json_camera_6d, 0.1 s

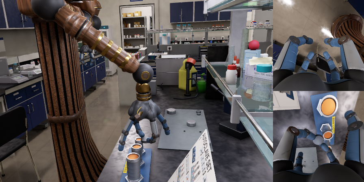R 38 204 955, 4 96 28, -51 -22 83, 33, tips 0 -26 164, 115 0 177, 0 26 164, -116 0 177. L -469 -260 2161, 4 96 28, 92 7 -38, 60, tips 0 40 179, 39 0 178, 0 -39 178, -39 0 178. Base. Camera 606, -4 -96 -27
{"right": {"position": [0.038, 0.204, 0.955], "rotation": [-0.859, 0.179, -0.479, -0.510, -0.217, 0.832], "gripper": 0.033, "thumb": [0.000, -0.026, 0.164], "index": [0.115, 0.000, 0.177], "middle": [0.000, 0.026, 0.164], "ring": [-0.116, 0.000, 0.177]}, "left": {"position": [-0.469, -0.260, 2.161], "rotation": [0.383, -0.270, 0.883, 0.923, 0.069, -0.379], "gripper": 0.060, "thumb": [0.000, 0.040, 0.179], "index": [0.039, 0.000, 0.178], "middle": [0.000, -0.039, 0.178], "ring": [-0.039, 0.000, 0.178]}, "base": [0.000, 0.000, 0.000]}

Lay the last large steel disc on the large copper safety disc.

{"right": {"position": [0.012, 0.215, 0.912], "rotation": [-0.860, 0.175, -0.480, -0.509, -0.214, 0.834], "gripper": 0.018, "thumb": [0.000, -0.013, 0.154], "index": [0.116, 0.000, 0.177], "middle": [0.001, 0.005, 0.149], "ring": [-0.116, 0.000, 0.176]}, "left": {"position": [-0.469, -0.260, 2.161], "rotation": [0.383, -0.270, 0.883, 0.923, 0.069, -0.379], "gripper": 0.059, "thumb": [0.000, 0.040, 0.178], "index": [0.040, 0.000, 0.179], "middle": [0.000, -0.040, 0.179], "ring": [-0.040, 0.000, 0.179]}, "base": [0.000, 0.000, 0.000]}
